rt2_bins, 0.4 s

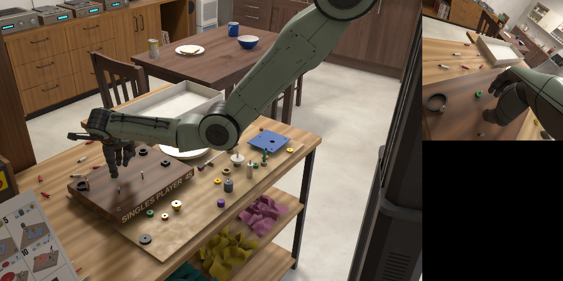R 694 -96 115, 1 0 -100, 19 -98 0, 44, tips 19 24 149, 31 87 150, 8 87 150, -13 49 77. Base. Camera 56 831 869, 28 -81 -52, -94 -33 0

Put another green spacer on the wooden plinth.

0 68 160 129 128 128 57 160 128 128 128 128 128 128 128 128 128 128 128 128 128 128 128
